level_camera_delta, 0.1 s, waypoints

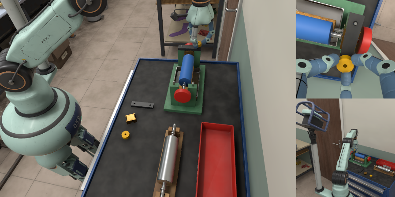R 140 463 699, 0 100 0, 50 0 87, 22, tips 0 -20 146, 16 9 146, -16 10 146. Base. Camera 1572, -9 74 67, 99 12 0

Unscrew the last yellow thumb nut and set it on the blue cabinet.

R501501499500416500485t500510496i487492493m512492494 B500500500
